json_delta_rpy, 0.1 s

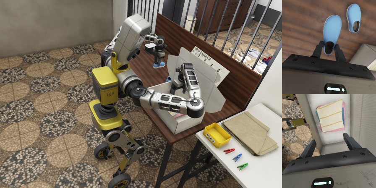R 363 -193 995, 0 7 -100, 100 3 0, 90. L 501 270 932, 1 0 -100, 5 -100 0, 38. Base. Camera -396 -924 1824, 41 64 -64, 87 -48 8

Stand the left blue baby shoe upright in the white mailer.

{"left": {"position": {"x": -15.7, "y": -4.6, "z": 5.5}, "grip": 0.32}}
